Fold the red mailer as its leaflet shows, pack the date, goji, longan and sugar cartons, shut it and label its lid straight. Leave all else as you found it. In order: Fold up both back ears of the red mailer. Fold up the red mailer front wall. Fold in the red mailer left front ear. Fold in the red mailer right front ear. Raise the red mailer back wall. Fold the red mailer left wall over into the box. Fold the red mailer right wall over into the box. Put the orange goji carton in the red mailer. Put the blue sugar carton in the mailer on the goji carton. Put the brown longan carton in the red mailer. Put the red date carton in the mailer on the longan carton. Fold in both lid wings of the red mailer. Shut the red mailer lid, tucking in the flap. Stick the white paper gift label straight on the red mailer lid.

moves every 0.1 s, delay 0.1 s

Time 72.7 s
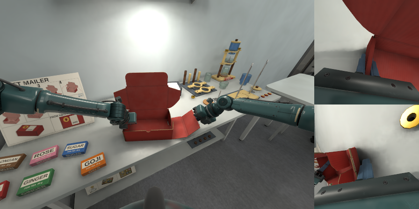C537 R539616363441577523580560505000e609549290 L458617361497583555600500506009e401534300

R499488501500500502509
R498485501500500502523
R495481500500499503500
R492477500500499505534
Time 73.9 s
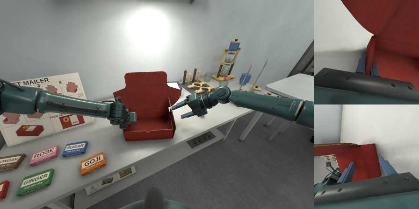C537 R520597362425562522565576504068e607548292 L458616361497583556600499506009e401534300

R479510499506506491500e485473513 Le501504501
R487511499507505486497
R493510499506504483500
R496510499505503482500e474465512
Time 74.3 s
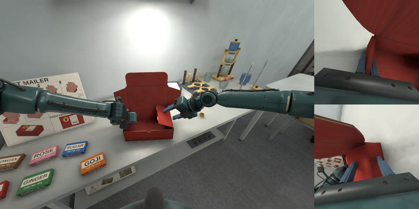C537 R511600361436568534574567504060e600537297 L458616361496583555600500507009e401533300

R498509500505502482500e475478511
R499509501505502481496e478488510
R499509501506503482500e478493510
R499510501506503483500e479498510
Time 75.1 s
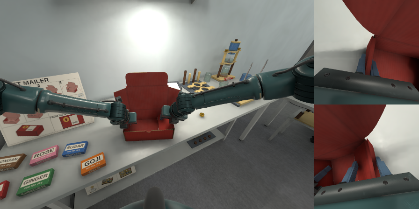C537 R508608361479583552598521506052e580526306 L458617361496583555600500507009e402534301

R501519501504500488500e481512508
R501520500502500490500e486518507
R501513500500500494500e492512504
R499510500499500498481e496507502
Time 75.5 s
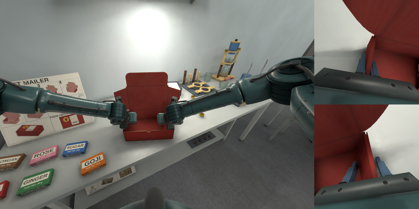C537 R509614362495581558600502506053e572530310 L458617361496583555600500507009e402534301

R501509500
R504509501501500500471
R507508501
R506509501502500501490
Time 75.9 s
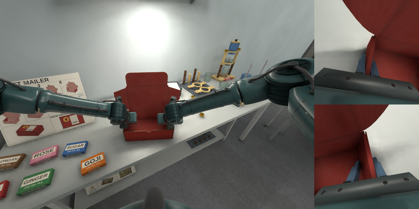C537 R510615361497583556600500506030e573530310 L458616361496583555600500507009e402534301

R507509501502500500490
R508509501502500499490
R508509501502500499490
R507509501502500498490
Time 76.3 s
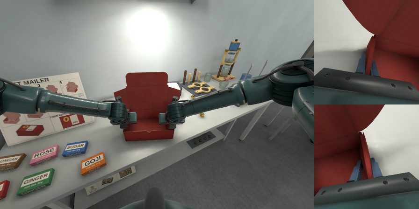C537 R511615361495582556600502506025e574530309 L458616361496583555600500507009e402533301

R506510501502500498490
R506510501502500498490
hold
hold
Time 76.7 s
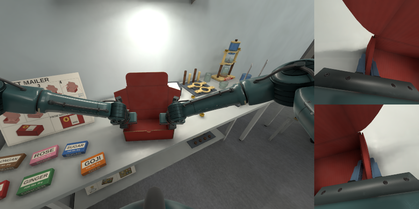C537 R511614361495582556600502506022e575530309 L458616361496583555600500507009e402534301

hold
R506510501502500498490
hold
hold
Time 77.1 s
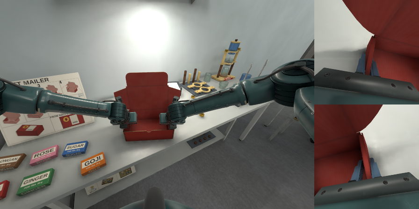C537 R511614361495582556600502506020e575530309 L458616361496583555600500507009e402534301

hold
hold
hold
R505505501
R505501501
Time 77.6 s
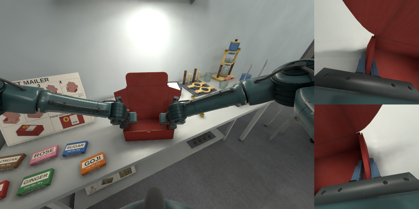C537 R512614361495582556600502506019e575530309 L458616361496583555600500507009e402534301

R504500502
R503500502
R502501502501500498491
R502501502501500498492
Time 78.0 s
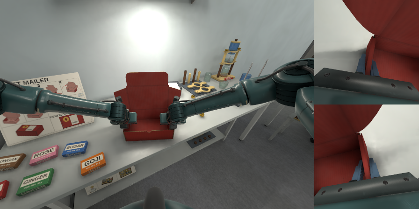C537 R512614361495582557600502506017e575530309 L458616361496583556600500507009e402533301

R502501502501499499492
R501501502501499499493
R501501502502500499494
R500502502502500499495
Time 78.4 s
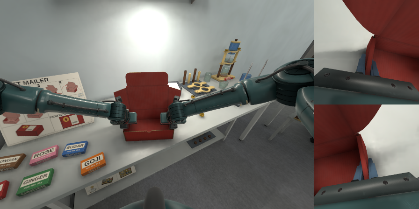C537 R513614361496583556600501506010e575530309 L458616361496583556600500507009e401533301

R499502501501500500495
R499502501501500500495
hold
hold
R500507501502500500508
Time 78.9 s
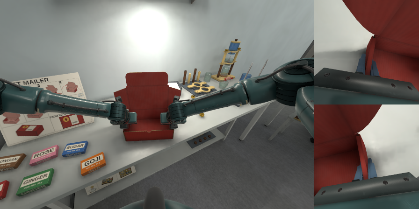C537 R513614361497582557600500506009e575530309 L458616361496583556600500507009e401533301

R501512501
R502517501
R504520501501500500508
R504520501
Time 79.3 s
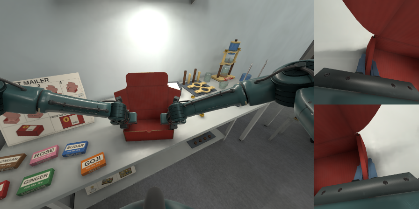C537 R513615362496582557600500506010e575531309 L458617361496584555600500507009e402534301

hold
hold
hold
R500502502500500500500 L500502502500500500500
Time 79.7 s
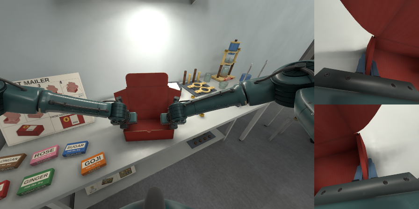C537 R513615362496583556600500506010e576531310 L458617361496584555600500507009e402534301

hold
hold
hold
hold
R500501500500500500500 L500500500500500500500
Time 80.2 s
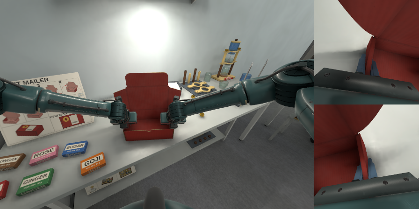C537 R513615361496584555600500507010e576531309 L458616361496584555600500507009e402533301

hold
hold
hold
R500500500500500500500
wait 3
R500500500500500500516 L500500500500500500517
hold
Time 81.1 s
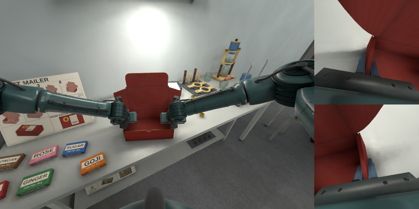C537 R513615361496584554600500507010e576530309 L458616361496584555600500507009e402533300

hold
R500501501
R500500499501500500500 L500500499501500500500
R502491489504501500500 L501486489503500500500
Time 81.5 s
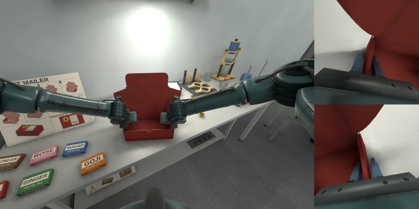C537 R513615361496584554600500507026e576530309 L458616361496584554600500507026e402533300

R505480476504501500500 L501469476503500500500
R505468470503498501500 L501460470500503502500e487474486
R504461470501495501518 L500462470496508504540e487471484
R505462477501486502500 L494470472492515506540e484475480
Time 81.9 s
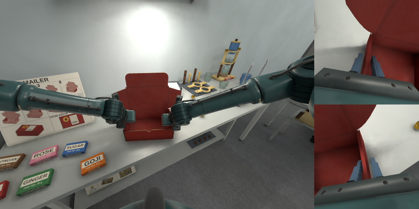C537 R515604351495581558600501508026e583522304 L458603350497583556600502503026e396524295

R507467484502477503500 L487479473489520508540
R514474495502473503500 L481490476488523509540
R520478506502472503500e545501466 L477498478488523510538
R520484511502475503500e538506470 L476503481489520509500
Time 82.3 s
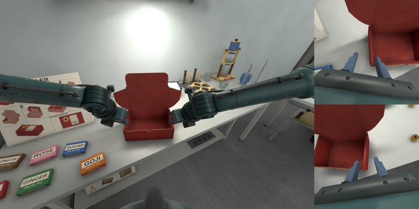C537 R518592346476579556593503536044e597518294 L453595340501590544597510476054e389518287

R519489513502479503500 L479504484490517507500
R518490514503480502500e519508483 L480504486491516507500
R518490515503480502500e519520487 L479504486491516507500e487511489
R518492514502480502500e517530491 L480504486491516507500
